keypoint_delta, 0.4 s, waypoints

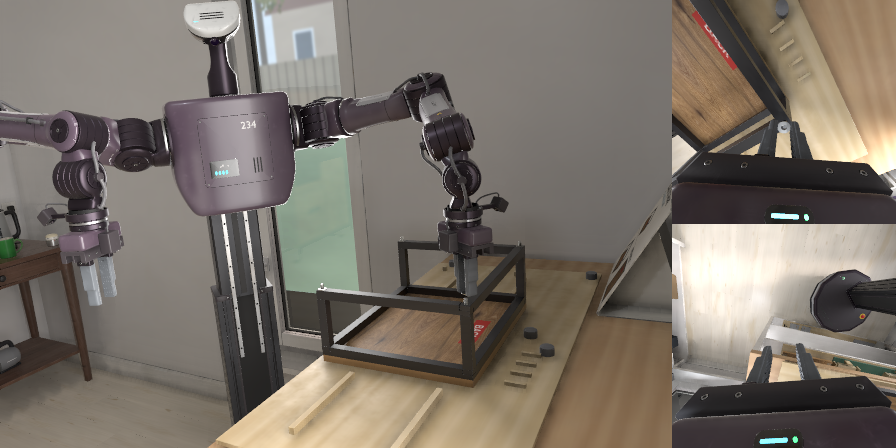R -444 290 957, 0 100 0, 22 0 98, 34. L 212 357 1010, 0 100 0, 37 0 -93, 17. Base. Camera 564, -2 21 98, 100 9 0

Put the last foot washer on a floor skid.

R500500499501500502501499502 L497504497498499504501500495 B500500500
